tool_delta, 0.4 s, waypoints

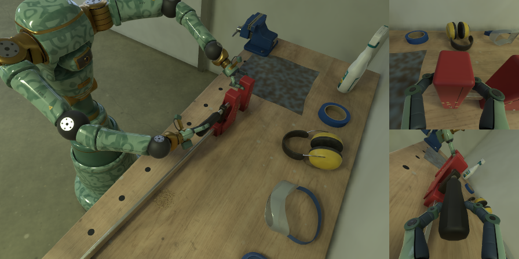R 54 628 525, 76 18 62, 52 -74 -43, 26, tips 0 -19 95, 0 18 96. L 212 614 715, 70 43 -58, -64 1 -77, 31, tips 0 20 95, 0 -22 96. Camera 1614, 3 78 63, 100 -4 0

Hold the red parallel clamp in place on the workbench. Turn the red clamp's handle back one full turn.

R498502500475500408485t500531482i500460467 L500500500500499499486t500469482i500544467
